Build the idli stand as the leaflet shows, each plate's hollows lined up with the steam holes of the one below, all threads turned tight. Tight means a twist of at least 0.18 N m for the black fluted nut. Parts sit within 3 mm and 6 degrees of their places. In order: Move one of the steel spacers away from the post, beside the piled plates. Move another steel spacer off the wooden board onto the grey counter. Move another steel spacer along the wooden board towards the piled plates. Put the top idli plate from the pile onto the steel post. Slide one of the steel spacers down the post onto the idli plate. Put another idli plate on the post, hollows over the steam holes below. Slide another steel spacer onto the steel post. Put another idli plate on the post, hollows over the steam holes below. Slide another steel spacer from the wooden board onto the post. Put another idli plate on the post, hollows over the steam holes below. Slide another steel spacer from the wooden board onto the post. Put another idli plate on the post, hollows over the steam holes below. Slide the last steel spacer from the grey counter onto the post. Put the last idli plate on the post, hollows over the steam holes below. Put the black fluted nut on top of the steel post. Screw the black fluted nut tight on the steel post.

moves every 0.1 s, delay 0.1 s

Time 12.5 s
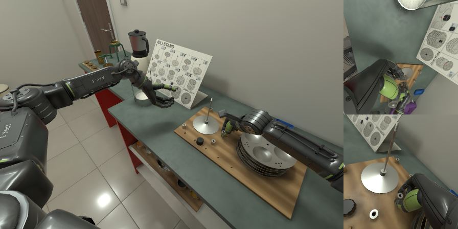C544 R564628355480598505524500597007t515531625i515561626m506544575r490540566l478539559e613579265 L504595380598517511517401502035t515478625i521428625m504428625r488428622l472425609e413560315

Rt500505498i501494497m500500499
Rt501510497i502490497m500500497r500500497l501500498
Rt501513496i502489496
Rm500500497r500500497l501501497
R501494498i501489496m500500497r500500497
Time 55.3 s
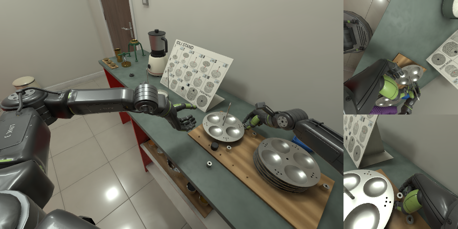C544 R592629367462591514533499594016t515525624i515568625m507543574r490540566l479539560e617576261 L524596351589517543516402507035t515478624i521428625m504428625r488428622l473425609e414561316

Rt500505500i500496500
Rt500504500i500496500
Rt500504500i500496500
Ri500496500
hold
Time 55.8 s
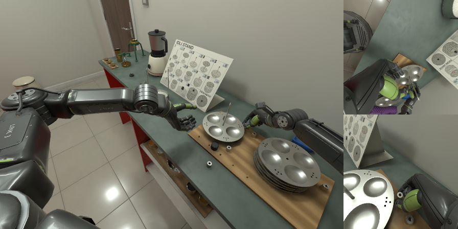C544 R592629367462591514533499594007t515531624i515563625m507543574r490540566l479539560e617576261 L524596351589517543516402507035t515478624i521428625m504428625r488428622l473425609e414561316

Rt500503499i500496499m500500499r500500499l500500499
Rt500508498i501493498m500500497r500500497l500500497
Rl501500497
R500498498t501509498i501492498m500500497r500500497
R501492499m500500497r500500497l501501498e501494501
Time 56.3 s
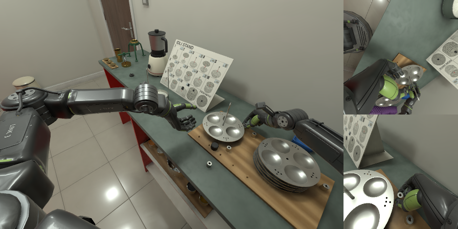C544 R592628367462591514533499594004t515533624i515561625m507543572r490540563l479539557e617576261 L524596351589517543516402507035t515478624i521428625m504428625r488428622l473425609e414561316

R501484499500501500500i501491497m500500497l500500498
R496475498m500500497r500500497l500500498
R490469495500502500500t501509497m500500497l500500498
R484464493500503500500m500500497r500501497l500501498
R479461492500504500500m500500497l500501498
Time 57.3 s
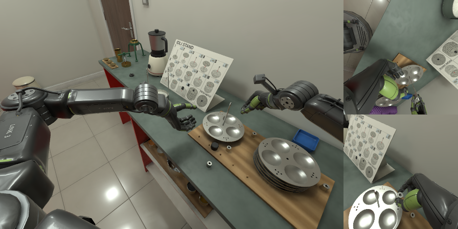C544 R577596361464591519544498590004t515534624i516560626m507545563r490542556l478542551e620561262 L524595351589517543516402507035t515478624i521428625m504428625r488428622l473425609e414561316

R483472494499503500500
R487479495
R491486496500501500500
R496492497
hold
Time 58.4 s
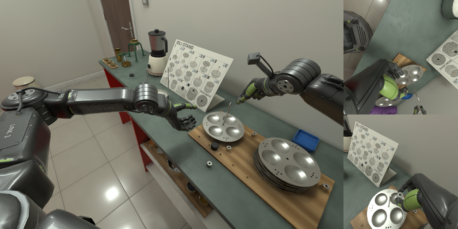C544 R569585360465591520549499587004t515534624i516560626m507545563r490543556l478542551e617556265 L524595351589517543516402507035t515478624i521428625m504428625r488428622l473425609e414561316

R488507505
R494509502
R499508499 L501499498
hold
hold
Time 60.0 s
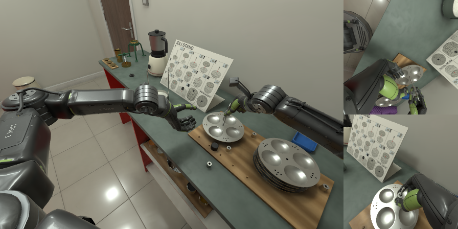C544 R564605362465591520548499587004t516533624i516560625m507545563r490543556l478542551e614566268 L524596350589517543516402507035t515478624i521428625m504428625r488428622l473425609e414561316

R501526498
R500523499 L501498498
R500518499 L506500493
R500511499t501508498i501492498 L513501486
R500504499t500503499i500497499 L520502478499500501500
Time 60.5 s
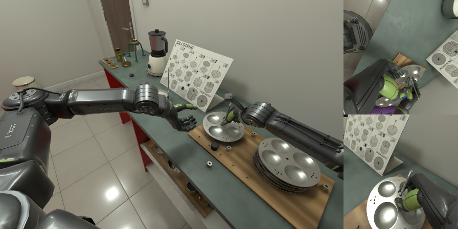C544 R564619362465591520548499587004t516533624i516560625m507545563r490543556l478542551e613572267 L525596350589517543516402507035t515478624i521428625m504428625r488428622l473425609e415561316

R502500498t500499500i500501500 L526502472498500501500
R508496494t500497500i500503500 L532503467498500501500
R515492490t500495500i500505500 L535504463498499501500
R520485487t500493500i500507500m500499505r500498504l500498504 L537505462498499502500e547505514
R524479485501501500500m500499504l500499503 L537504461e551504511
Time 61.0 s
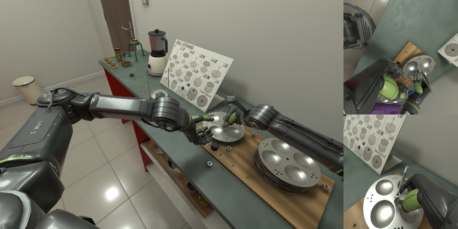C544 R568618360465591520549499587011t515529624i515565625m507545563r490543556l478542551e617571263 L542598333588521543518402511035t515478624i521428625m504428625r488428622l473425609e435566325

R532477481502504498500t500497500i500503500m499500506r500498507l501498506 L536504462499500501500e551506507
R539480477503507497500m499500506r500500504 L536505462498500501500e553508503
R542483475505508496500m500500506r500500504l500500503 L536504462497500501500e554508499
R543485475505508496500t500506500i500495500m500500505r500499504l500500503 L535504462498500502500e553506496
R544486475504508496500t500505500 L535504463498500501500e552504492
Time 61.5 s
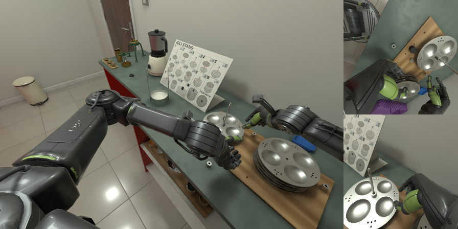C544 R588608350472591529557491582017t515525624i516569625m506544572r490541564l478539558e629567247 L562601313587524542520403514035t515478624i521428625m504428625r488428622l473425609e464569326

R544486475504509496500t500505500i500495500 L535504465498500501500
R543486475505509496500t499500500i500499500 L532507474
R542486475505509496500t500504499i500495499m500500499r500501499l500500499e511492465 L528509484499500501500
R541487475505508495500t500503500i500497500m500499500l501500500e509491465 L520509496
R540489477504508495500t500503499i500496499m500500499e507493467 L512507503
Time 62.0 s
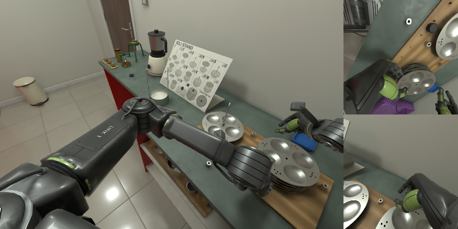C544 R610602339483590540568481571008t515530624i516563625m506544574r490540566l479539560e634564231 L578605300587527542522404516035t515478624i521428625m504428625r488428622l473425609e482571322

R531501482503507497500t500501500i500499500m500500501r500500501 L505503503500500499500
R521512487503505498500t500502499i500497499m500501500r499500500
R511517493t500498501i500502501 L499499500
R503515497t500502500i500497500m500500499r500500499l500500499
R499508500t500507498i501493498m500500497r500500497l500500497
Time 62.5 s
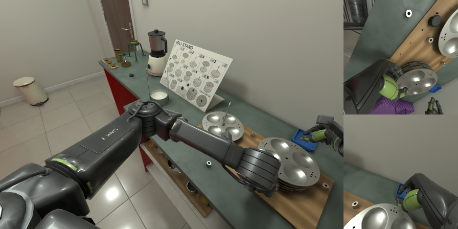C544 R626604331492588547574474562004t515533624i516560625m506544574r490541566l479539560e636563219 L582607301587527542522404516035t515478624i521428625m504428625r488428622l473425609e484572321

R498502500t500499500i500501500m500500501r500500501l499500500
Rl500500501
Rm500500502r500500502
Rt500499501
hold
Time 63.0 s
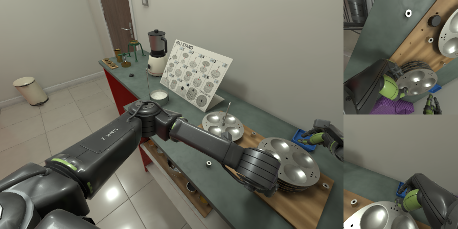C544 R626607331492588547574474562005t515533624i516561625m506544575r490540566l479539559e636564220 L582607301587527542522404516035t515478624i521428625m504428625r488428622l473425609e484572320

R498498500 L498498500
L497498500
hold
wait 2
R499505500 L500500500
R499512500 L500501501
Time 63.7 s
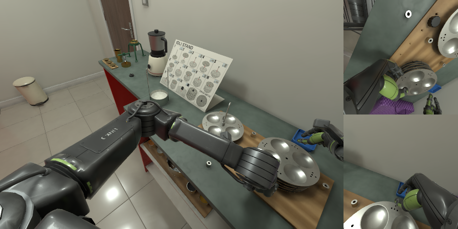C544 R626607331492588547574474562005t515533625i516561625m506544575r490540566l479539559e636564220 L582607301587527542522404516035t515478624i521428625m504428625r488428622l473425609e484572321

R499514499 L500501500500499501500
R499511499 L499500500
R499508499 L499499499500500500500
R499507499
Rt499498500
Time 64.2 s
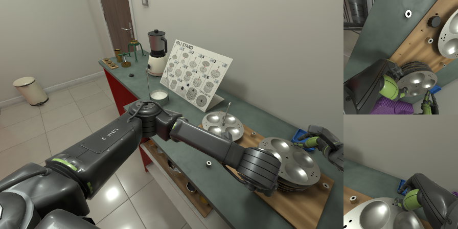C544 R626613331492588547574474562003t516534624i516561625m506544575r490540566l479539559e636567220 L582608301586528542523404517035t515478624i521428625m504428625r488428622l473425609e484572320

hold
Rt499497500
Rt499496500
Rt498496501
L504498502
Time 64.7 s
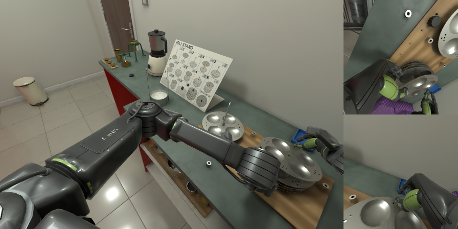C544 R626614331492588547574474562003t516534623i516561625m506544575r490540566l479539559e636567220 L582608301586528542523404517035t515478624i521428625m504428625r488428622l473425609e484572320

Rt498496501 L510498505
L513499506
Rt499496501 L513499506t500495500i500504500m500505500r500505500l500504500
L512498506500501499500
L510498505i500504500m500505500r500505500l500504500
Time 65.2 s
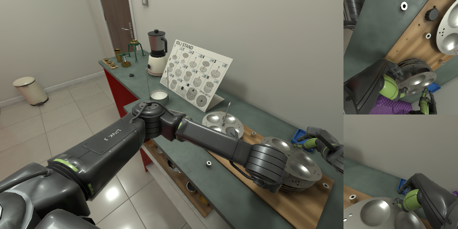C544 R626614331492588547574474562005t515533624i516561625m506544575r490540566l479539559e636567220 L588608304586528542523404517030t515476624i521430625m504431625r488430622l473427609e488572319

Rt499496501 Lt500496500i500504500m500505500r500505500l500505500
L500498500m500505500r500505500l500505500
Lt500497500i500504500m500505500r500505500l500505500
R498498499 Lt500497500i500504500m500505500r500505500l500506500
R499491500 Lt500497500i500504500m500505500r500505500l500506500
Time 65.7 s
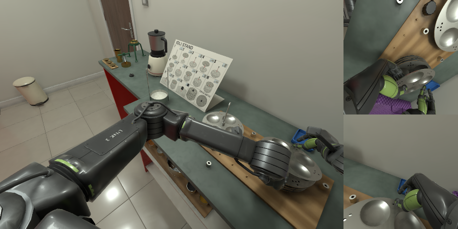C544 R626614331492588547574474562005t515532625i516561625m506544575r490540566l479539559e636567220 L590607306587527542522404517019t515471624i521435625m504438625r488438622l472434609e489572318

R500482500 Lt500496500i500504500m500505500r500505500l500506500
R496472494499497502500t500501500 Lt500496500i500504500m500500499r500506500l500506500
R490466485499495506500t501503499 Lt500496500i500504500r500506500l500506500
R483463477498492508500 Lt500496500i500504500m500498500r500503500l500505500
R479464471497490510500 Lt500496500i500504500r500500499
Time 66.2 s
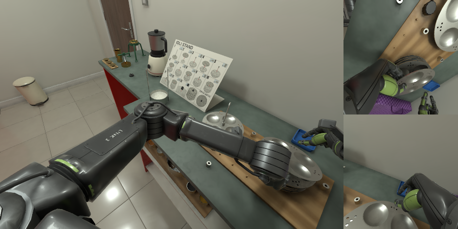C544 R624604328486588545572478565007t515531625i516561625m506544575r490540566l479539559e636563216 L590607305587527542522404517009t515465624i521442625m504441625r487445622l472444610e489572318

R477464469497489511500 Lt500496500i500504500
R477466469497490511500 L499498500t500496500i500505500
R479470473498491510500 L497492502t500496500i500505500
R483474477498492509500 L495484504501500499500t500499500i499501500
R487480483498494506500 L489479510502500498500t501489496i499506497m501503499r500501500
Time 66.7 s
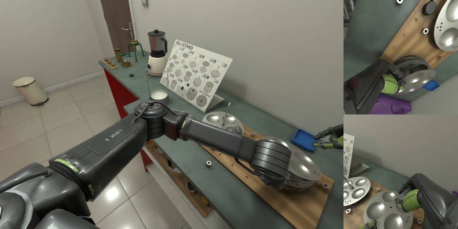C544 R612586312463585536562494578005t515532624i516561625m506544575r490540566l479539559e636555201 L590606306587527542522404516002t515461625i522446626m504440625r487445621l472447610e488571319

R490486489499495504500 L483475516503499497500t502478490i499511494m501506497r501502499
R494492495 L477471521505500496500t503472486i499516492m500508497r501504499
R497497498 L474470524506500496500t503474487m500505498
L473469526506500495500i497518492r500504498l500501500
L472469527506500495500r500505498e467485510
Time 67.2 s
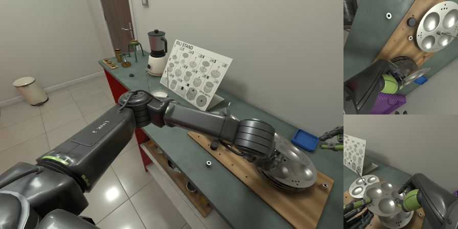C544 R608580307455583532557499582005t515532624i516561625m506544575r490540566l479539559e636554197 L581593315588520543517402510000t516458624i524446625m504445624r488445622l472447610e477565324

L470472529507500495500r500504498e462487509
L468477531507500495500t501474487e460492506
L467483533507500495500e455498504
L466487534507500495500e454499501
L465492535506499495500
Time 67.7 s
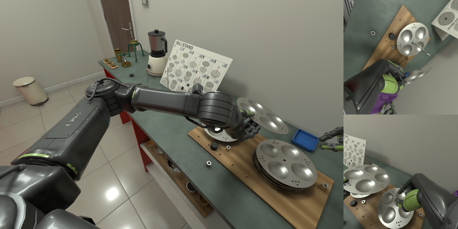C544 R609580306455583532557499582005t515532624i516561625m506544575r490540566l479539559e636554197 L563579334589505545508400497000t517458624i526447625m504445624r487446621l472448610e450560328

L466494534506499495500
L470496529506500496500
L475496524505500496500
L481496517503500497500
L487497512502500498500
